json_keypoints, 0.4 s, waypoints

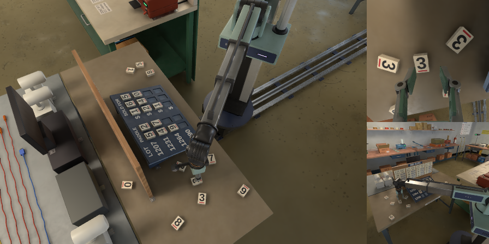R 915 73 69, 1 -1 -100, -75 -66 0, 46. Base. Camera 1271 192 1100, -47 -23 -85, -44 90 0
{"arm": {"points": [913.7, 74.4, 188.7, 939.9, 95.2, 68.8, 890.7, 51.5, 68.6]}, "base": [0.0, 0.0, 0.000]}

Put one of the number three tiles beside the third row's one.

{"arm": {"points": [924.6, 86.3, 174.7, 947.2, 110.5, 54.7, 901.7, 62.9, 54.7]}}
